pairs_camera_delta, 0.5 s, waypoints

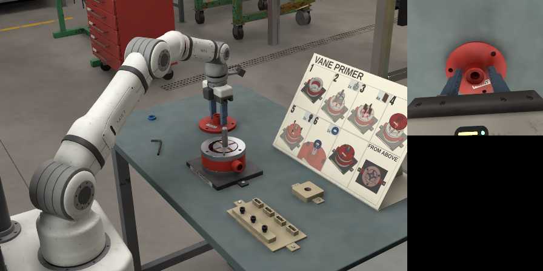R 49 -58 1798, 5 90 44, 52 35 -78, 52. Camera 1632, -4 -89 -45

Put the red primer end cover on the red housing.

rotation rx=+0.5 ry=-0.1 rz=+0.2 grip=-24
